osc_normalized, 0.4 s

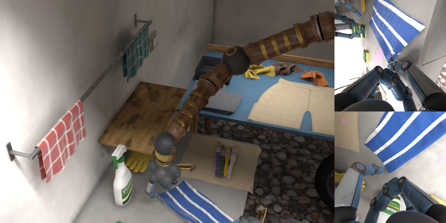R 681 117 982, 11 -17 -98, 47 88 -10, 60, tips 0 -37 176, -25 0 111, 0 42 179, 18 0 144. L 412 254 946, 82 -10 -57, -42 -78 -47, 24, tips 0 2 173, -27 0 110, 0 -42 179, 12 0 139. Base. Camera 279 1205 2206, 26 -76 -59, -95 -32 -1

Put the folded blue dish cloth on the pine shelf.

[-0.091, -0.016, 0.193, 0.000, 0.000, 0.000, 0.39, 0.000, 0.000, 0.000, 0.000, 0.000, 0.000, 0.000, 0.000, 0.000, 0.000, 0.000, 0.000, -0.055, 0.031, 0.093, 0.000, 0.000, 0.000, 0.75, 0.000, 0.000, 0.000, 0.000, 0.000, 0.000, 0.000, 0.000, 0.000, 0.000, 0.000, 0.000, 0.000, 0.000, 0.000]
